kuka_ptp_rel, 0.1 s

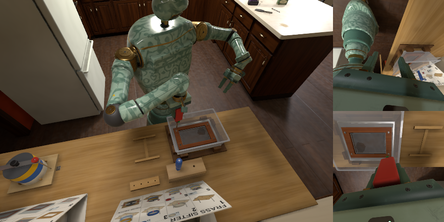R joints 86 43 -75 128 -136 126 52, 359 -154 216, -1 -1 -100, -21 -98 1, 42. L joints 21 72 -27 125 121 -84 -58, 341 249 136, -2 -55 -83, 87 -42 26, 57. Torso joints 358. Base. Camera 721 -485 854, -50 36 -78, 61 79 -2

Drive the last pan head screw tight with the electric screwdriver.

R: PTP_REL {A1 0.92, A2 0.44, A3 0.07, A4 -3.38, A5 0.00, A6 0.39, A7 -2.69}
R: GRIP(31.6)
L: PTP_REL {A1 0.05, A2 0.18, A3 0.11, A4 0.13, A5 0.17, A6 0.02, A7 0.04}
SET_torso({t1 -1.1})
